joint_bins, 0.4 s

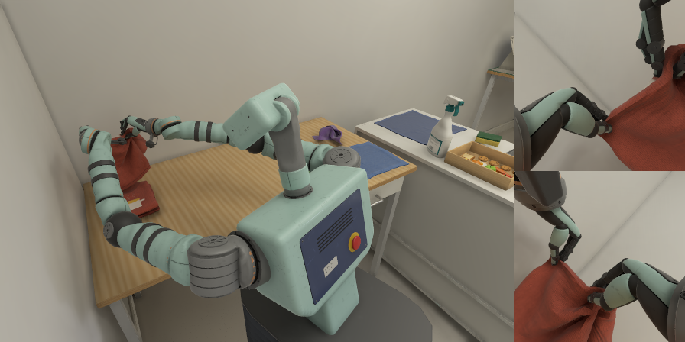R joints 109 18 -61 40 31 -25 66, 814 100 1059, 67 37 -64, 60 24 76, 3, tips 13 30 104, 18 43 106, 4 49 103. L joints 88 34 -15 58 37 -58 37, 843 213 1056, 62 -6 -78, -78 0 -62, 1, tips 13 -28 106, 18 -42 105, 2 -41 105. Torso joints 130. Base. Camera -232 445 1523, 61 -58 -55, -71 -71 -4

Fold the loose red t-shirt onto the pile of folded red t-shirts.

129 125 131 120 116 137 129 0 128 128 128 128 128 128 128 128 128 132 127 127 121 127 137 124 0 128 128 128 128 128 128 128 128 128 128 128 128 128
